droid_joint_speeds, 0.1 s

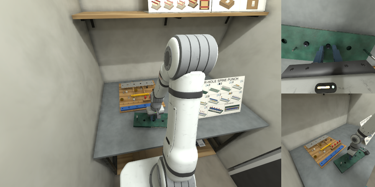R joints 6 18 136 0 26 -5, 415 -35 51, 0 0 -100, 0 100 0, 25. Torso joints 434. Base. Camera 6 136 692, 73 -13 -67, -17 -98 0

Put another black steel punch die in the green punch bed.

[0.05, 0.01, -0.44, 0.00, 0.43, -0.05, 0.78, 0.000, 0.000, 0.000, 0.00]
